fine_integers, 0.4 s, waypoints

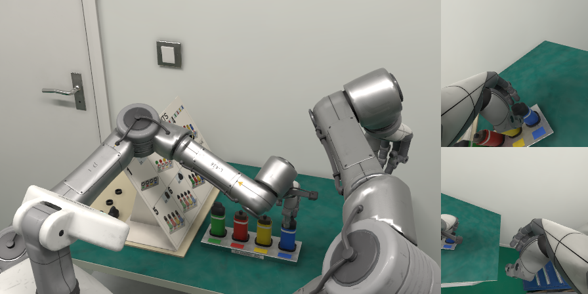R 624 -250 410, 0 0 -100, 100 0 0, 39, tips 14 23 134, 25 78 135, 6 78 135, -11 43 72. L 708 0 118, 4 -1 -100, -90 -43 -3, 32, tips 15 -26 134, 26 -74 136, 7 -74 135, -11 -46 61. Base. Camera -204 -595 959, 64 59 -50, 68 -73 0
62432,-25028,41040,-22180,-22214,33,3876,1409,2318,13383,2532,7808,13542,643,7820,13547,-1075,4309,7155,70778,-47,11820,-26480,16638,-605,3183,1452,-2581,13387,2605,-7365,13552,677,-7403,13528,-1066,-4631,6115,0,0,0

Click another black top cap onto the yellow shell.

62351,-24971,41097,-22192,-22227,49,3884,1374,2310,13380,2529,7802,13540,644,7807,13544,-1075,4308,7164,65394,9443,22331,-23040,21320,-539,4193,1352,-2181,13387,2610,-7967,13483,677,-8003,13528,-1064,-4300,7120,15,-12,-1
